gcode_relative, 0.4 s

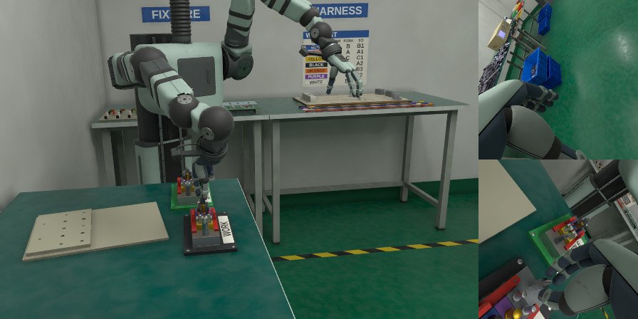R 530 -288 71, 0 0 -100, -92 38 0, 14, tips 12 26 104, 20 53 106, 5 52 105, -9 34 55. L 482 289 235, 0 0 -100, -100 0 0, 81, tips 13 10 103, 18 -89 104, 3 -89 105, -11 -90 102. Base. Camera 1299 -836 416, -73 63 -27, 66 75 -3

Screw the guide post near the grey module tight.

T1 G91 G1 X0.3 Y0.6 Z-8.7 A-0.2 B0.3 C19.2 S10.0
T1 M100 (thumb) 1.3 2.2 0.1
T1 M100 (index) -0.1 -1.8 0.9
T1 M100 (middle) 0.0 -3.4 0.7
T2 G91 G1 X-0.2 Y0.9 Z-0.1
